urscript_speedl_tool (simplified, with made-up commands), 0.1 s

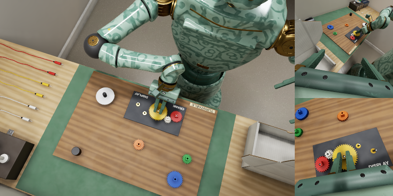R 55 890 294, -20 85 -50, -93 0 38, 13. L 454 687 251, -76 63 -15, -22 -4 97, 110. Base. Camera 1739, 1 93 36, 100 -1 0

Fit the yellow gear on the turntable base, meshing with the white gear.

right: speedl(in_tool([-0.007, -0.001, 0.011, 0.00, 0.00, 0.00]), a=5)
right: rq_move(255)
left: speedl(in_tool([0.000, 0.000, 0.000, 0.00, 0.00, 0.00]), a=5)
left: rq_move(0)
set_base([0.000, 0.000, 0.00])
